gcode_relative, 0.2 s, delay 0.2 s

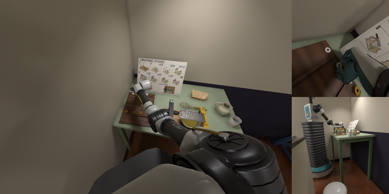R 650 -267 872, 0 0 -100, 99 -14 0, 7, tips 18 30 107, 18 61 108, 7 44 65, -10 41 58, -21 40 53. Base. Head -26 49. Camera 64 -37 1548, 59 -29 -75, -43 -90 0

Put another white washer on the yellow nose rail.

G91 G1 X-22.3 Y-32.7 Z15.3 A-0.6 B0.3 C5.5 S0.0
